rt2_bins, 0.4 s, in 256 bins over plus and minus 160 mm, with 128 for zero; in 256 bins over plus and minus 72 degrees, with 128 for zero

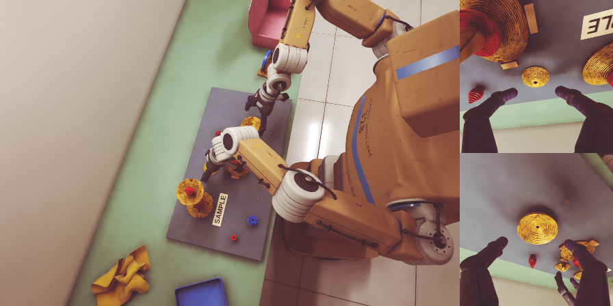R 435 -125 900, 33 13 -94, -37 93 0, 95, tips 0 -56 146, 0 55 146. L 570 44 882, 33 -11 -94, 32 95 0, 60, tips 0 38 138, 0 -38 139. Base. Camera 393 382 1853, 11 -37 -92, -99 -9 -8

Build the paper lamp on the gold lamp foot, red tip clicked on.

0 128 128 128 128 128 128 62 128 128 128 128 128 128 128 127 106 128 128 128 133 128 128 128 128 128 128 128 128 128
